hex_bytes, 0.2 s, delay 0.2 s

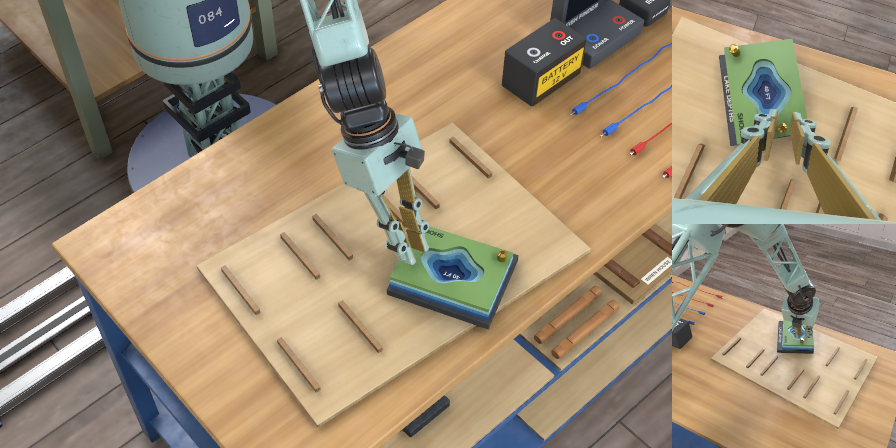R 58 1392 1054, 25 94 -23, -66 0 -75, 23. Camera 1500, -4 78 62, 100 5 0

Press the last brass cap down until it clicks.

7DF800816800800800DE8
